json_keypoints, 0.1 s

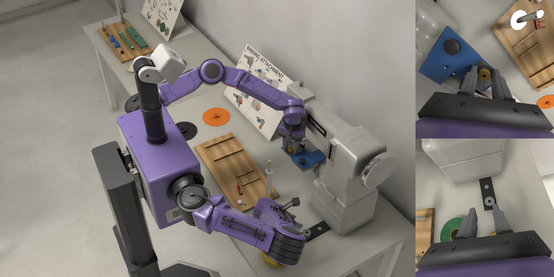R 455 -224 117, 64 3 -77, 4 -100 0, 34. L 590 35 216, 0 0 -100, -62 78 0, 33. Base. Camera -205 -1096 1627, 26 67 -70, 91 -42 -6
{"right": {"points": [378.1, -227.6, 208.7, 453.9, -196.9, 116.9, 456.3, -251.3, 116.8]}, "left": {"points": [590.0, 35.0, 336.0, 574.0, 55.5, 215.9, 606.7, 14.4, 216.0]}, "base": [0.0, 0.0, 0.000]}

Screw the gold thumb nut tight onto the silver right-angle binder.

{"right": {"points": [378.0, -227.5, 209.0, 453.9, -196.8, 117.1, 456.2, -251.2, 117.0]}, "left": {"points": [590.2, 34.5, 336.0, 564.9, 41.0, 216.0, 615.8, 28.3, 216.1]}, "base": [0.1, 0.0, 0.000]}
